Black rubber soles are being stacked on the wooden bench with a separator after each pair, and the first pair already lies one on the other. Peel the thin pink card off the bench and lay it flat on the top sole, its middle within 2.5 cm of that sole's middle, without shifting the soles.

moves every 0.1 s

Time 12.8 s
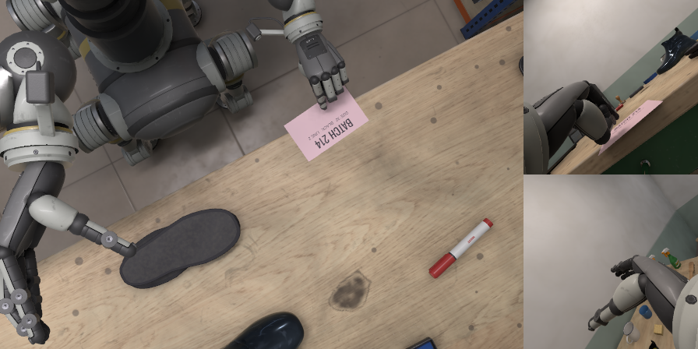C587 R464621234569500428429484432081t513490603i518589604m503590605r489590602l476588586e383617247 L528740296530562427476579557000t517463568i515463604m505463562r492467556l481468550e492725415

L490500518492500496500
L496501507
hold
hold
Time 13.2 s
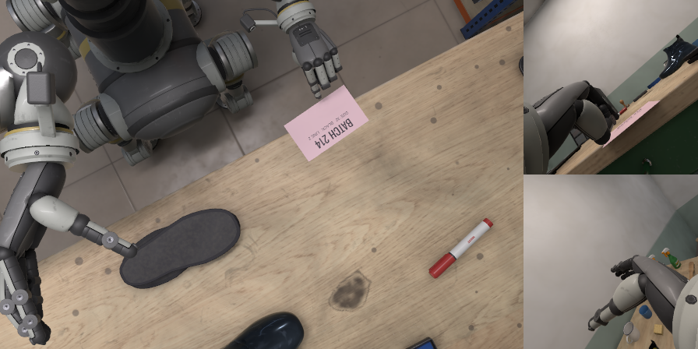C587 R464621234569500428429484432081t513490603i518589604m503590605r489590602l476588586e383617247 L526740299532557424478582553000t517463568i515463604m505463562r492467556l481468550e472728413

Li499497501
Lt500499504i499492502m500500502
Lt499504520i498479505m500498515
Lt497522534i502462503m499485532
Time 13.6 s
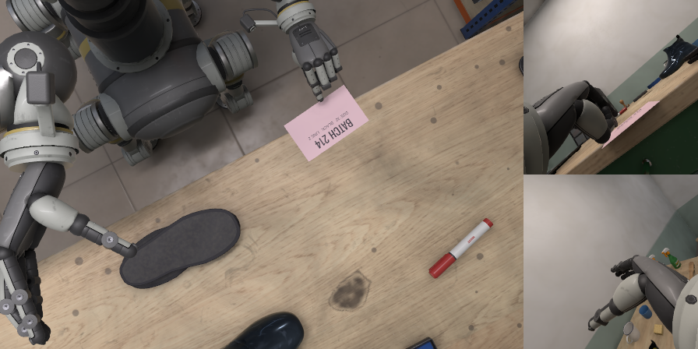C587 R464621234569500428429484432081t513490603i518589604m503590605r489590602l476588586e383617247 L526740299532557424478582553000t517464581i514450607m505463573r492467556l481468550e472728413

Lt496542530i502458499m500457538l501500500
Lt497542515i505473497m500454526
Lt498526502i505483496m502468510
Lm501483500
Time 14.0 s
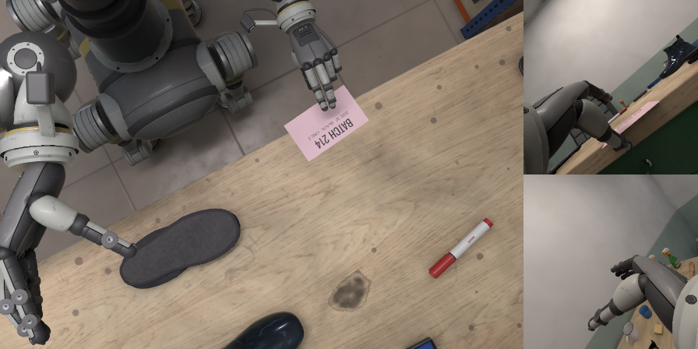C587 R464621234569500428429484432081t513490603i518589604m503590605r489590602l476588586e383617247 L526740299532557424478582553075t513506604i518418607m505418606r492467556l482468550e472728413

Lt500504499
hold
hold
hold
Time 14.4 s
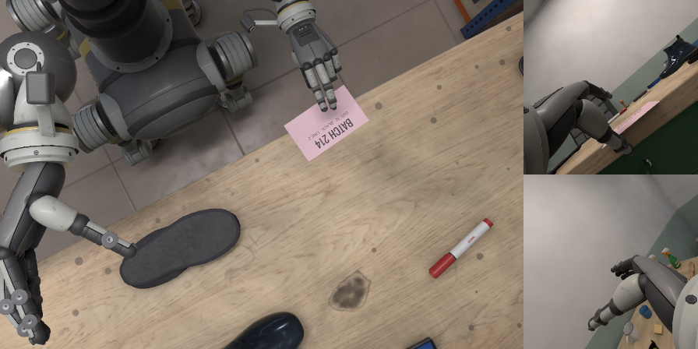C587 R464621234569500428429484432081t513490603i518589604m503590605r489590602l476588586e383617247 L526740299532557424478582553081t513510603i520415606m505411605r492467556l482468550e472728413

hold
hold
hold
hold
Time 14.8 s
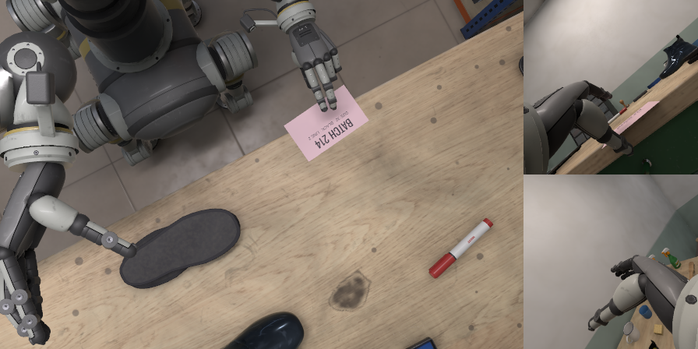C587 R464621234569500428429484432081t513490603i518589604m503590605r489590602l476588586e383617247 L526740299532557424478582553081t513510603i520415606m505411605r492467556l482468550e472728413

hold
hold
hold
hold
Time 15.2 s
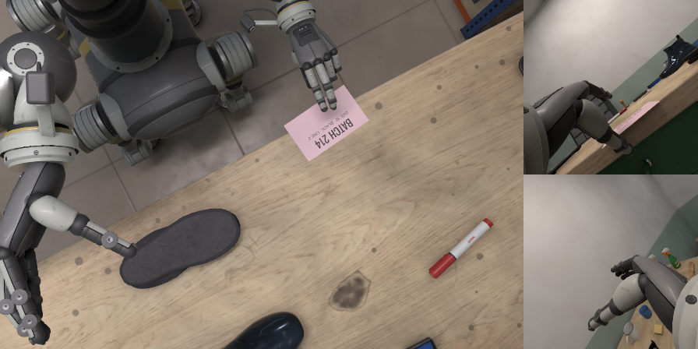C587 R464621234569500428429484432081t513490603i518589604m503590605r489590602l476588586e383617247 L526740299532557424478582553081t513510603i520415605m505411605r492467556l482468550e472728413

hold
hold
hold
hold
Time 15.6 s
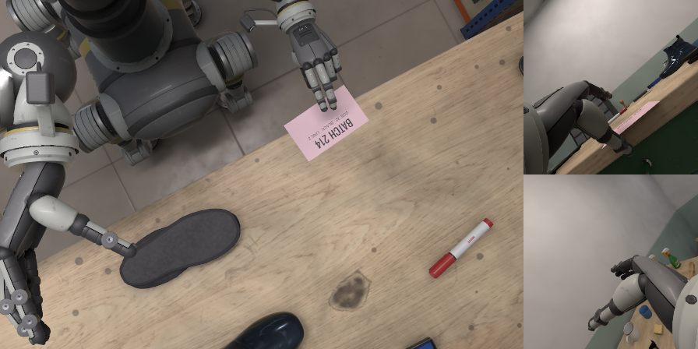C587 R464621234569500428429484432081t513490603i518589604m503590605r489590602l476588586e383617247 L526740299532557424478582553081t513510603i520414605m505411605r492467556l482468550e472728413

hold
hold
hold
hold
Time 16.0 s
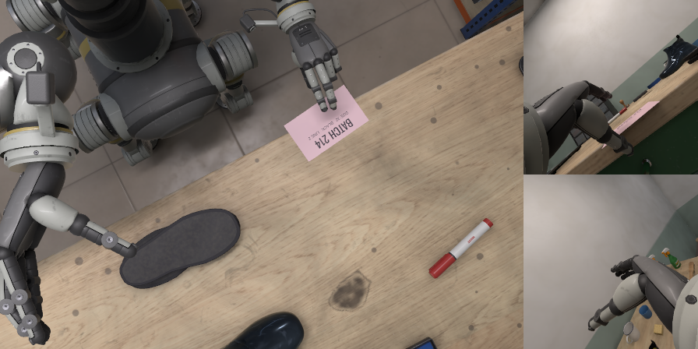C587 R464621234569500428429484432081t513490603i518589604m503590605r489590602l476588586e383617247 L526740299532557424478582553081t513510603i520414605m505411605r492467556l482468550e472728413

hold
hold
hold
L500508495t500493501i500501500m500503500
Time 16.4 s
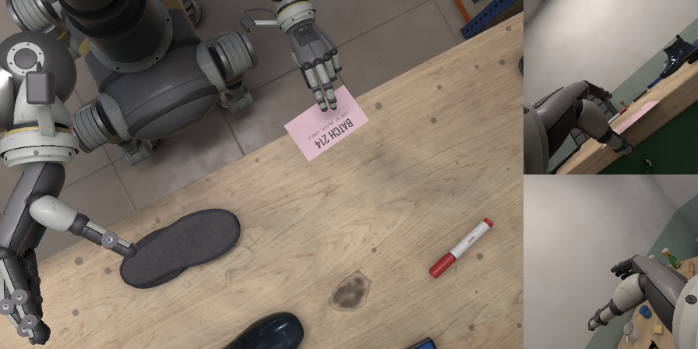C587 R464621234569500428429484432081t513490603i518589604m503590605r489590602l476588586e383617247 L526740298532557424478582553081t513510603i520414605m505411605r492467556l482468550e472728413

L500516490t500489501i500505500m500507500
L502516486t500487501i500507500m500510500
L504512486t500488500i500506499m500511500
L503506491t499489500m500511500
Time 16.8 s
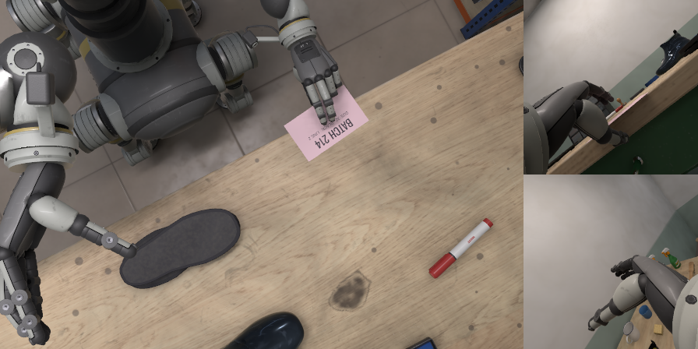C587 R464621234569500428429484432081t513490603i518589604m503590605r489590602l476588586e383617247 L527746293532557424478582553058t513495604i520424606m505423605r492467556l482468550e471733407

Lt499489500i500505499m500511500
Lt500489500i500507499m500510500
Lt500495500i500504500m500505500
Lt500497500i500504500m500505500
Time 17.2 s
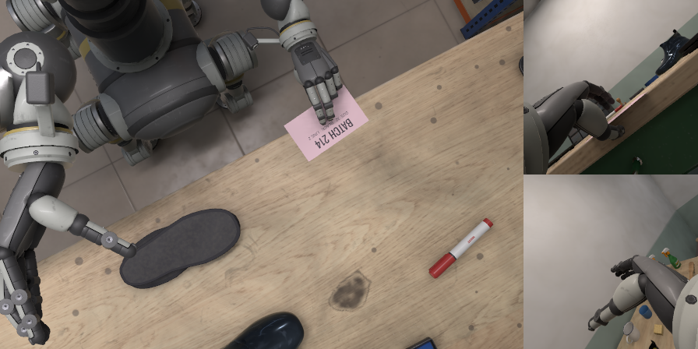C587 R464621234569500428429484432081t513490603i518589604m503590605r489590602l476588586e383617247 L527746293532557424478582553040t512484604i519430605m505433605r492467556l482468550e472733406

Lt500497500i500505500m500505500
Lm500505500
Lt500497500i500505500m500505500
Lt500497500i500505500m500505500
